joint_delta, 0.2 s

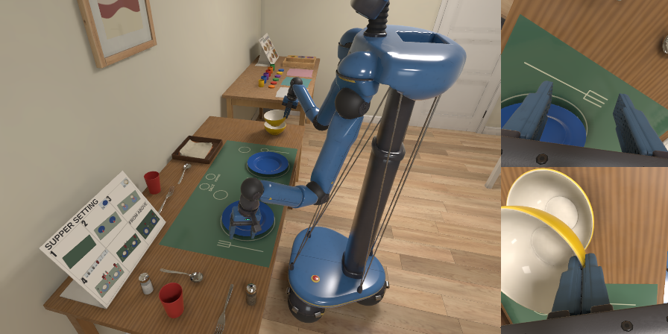R joints 51 17 103 11 -112 -138, 404 -555 915, 23 0 -97, -97 -2 -23, 5. L joints 44 10 111 8 -114 -106, 398 489 902, 18 0 -98, 89 42 16, 69. Torso joints 675. Base. Camera 168 1216 1719, 22 -80 -56, -97 -26 -1

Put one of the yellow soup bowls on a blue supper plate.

R472460562501479518495 L501500499501500499500 B500500500
